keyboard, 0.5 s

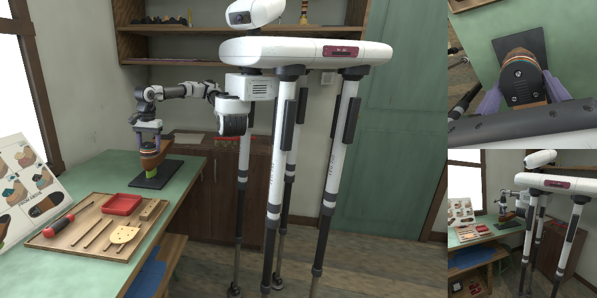R -309 365 990, -1 100 -2, -98 0 18, 68. Base. Camera 521, 1 35 94, 100 -2 0

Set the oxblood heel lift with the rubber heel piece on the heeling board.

> a1 r28 s8 x5
